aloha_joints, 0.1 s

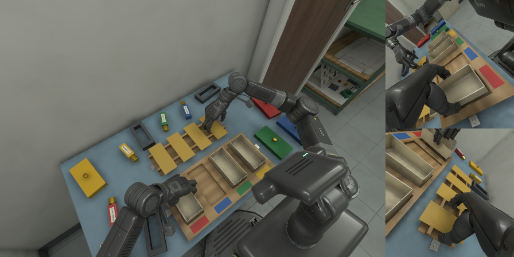R joints 96 41 -66 86 109 -82 -46, 554 -141 850, 0 1 -100, -1 100 1, 75, tips 15 2 124, 24 91 125, 6 92 126, -10 40 66, -21 39 59. L joints 104 68 -71 129 119 -72 -29, 364 168 876, 0 0 -100, 0 100 0, 68, tips 15 -6 124, 24 -89 126, 6 -89 125, -10 -42 58, -22 -41 53. Torso joints 126. Base. Camera 206 227 1586, 45 -31 -84, -58 -81 -1
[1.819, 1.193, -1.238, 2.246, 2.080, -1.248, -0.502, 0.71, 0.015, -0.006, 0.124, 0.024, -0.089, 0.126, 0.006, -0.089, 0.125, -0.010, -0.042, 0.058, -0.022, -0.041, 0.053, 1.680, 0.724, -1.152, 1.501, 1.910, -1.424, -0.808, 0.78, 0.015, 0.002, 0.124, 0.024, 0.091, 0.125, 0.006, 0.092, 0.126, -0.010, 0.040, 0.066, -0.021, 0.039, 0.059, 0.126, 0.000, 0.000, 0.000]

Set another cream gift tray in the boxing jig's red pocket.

[1.814, 1.192, -1.241, 2.242, 2.081, -1.252, -0.504, 0.55, 0.015, -0.015, 0.124, 0.024, -0.083, 0.126, 0.006, -0.086, 0.125, -0.010, -0.042, 0.057, -0.021, -0.041, 0.053, 1.681, 0.724, -1.152, 1.502, 1.910, -1.424, -0.808, 0.78, 0.015, 0.002, 0.124, 0.024, 0.092, 0.125, 0.006, 0.092, 0.126, -0.010, 0.040, 0.066, -0.021, 0.039, 0.060, 0.126, 0.000, 0.000, 0.000]
